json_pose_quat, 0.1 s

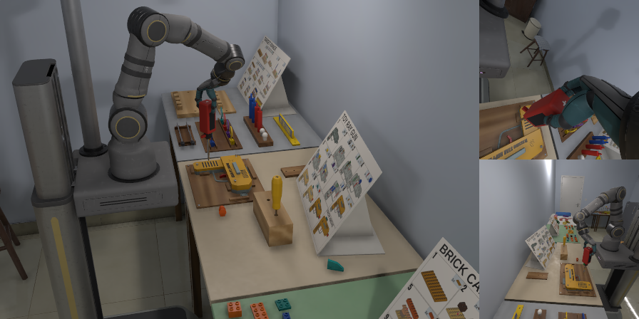R 312 222 270, 0 0 -100, -61 79 0, 36, tips 13 13 105, 20 61 106, 4 61 105. Base. Camera 91 -1343 901, 18 87 -46, 98 -21 -1
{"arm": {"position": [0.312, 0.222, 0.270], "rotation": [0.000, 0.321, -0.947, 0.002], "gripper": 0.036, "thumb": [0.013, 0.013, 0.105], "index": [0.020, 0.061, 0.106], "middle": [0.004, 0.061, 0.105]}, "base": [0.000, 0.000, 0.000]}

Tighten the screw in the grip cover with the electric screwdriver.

{"arm": {"position": [0.281, 0.267, 0.260], "rotation": [0.002, 0.373, -0.928, -0.002], "gripper": 0.021, "thumb": [0.017, 0.050, 0.091], "index": [0.018, 0.040, 0.099], "middle": [0.004, 0.044, 0.099]}}
